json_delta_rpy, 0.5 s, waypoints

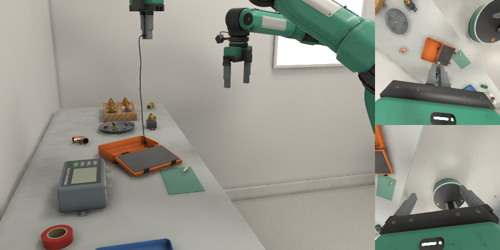R 571 101 237, 0 0 -100, 0 -100 0, 110. L 765 336 396, 0 1 -100, -100 0 0, 8. Camera -86 1134 441, 62 -73 -28, -76 -65 0

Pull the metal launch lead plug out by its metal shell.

{"right": {"position": {"x": 0.1, "y": 0.6, "z": -0.1}}, "left": {"position": {"x": -4.5, "y": 122.1, "z": -24.5}, "rotation": {"roll": 2.0, "pitch": -2.2, "yaw": -15.5}, "grip": 0.00}}
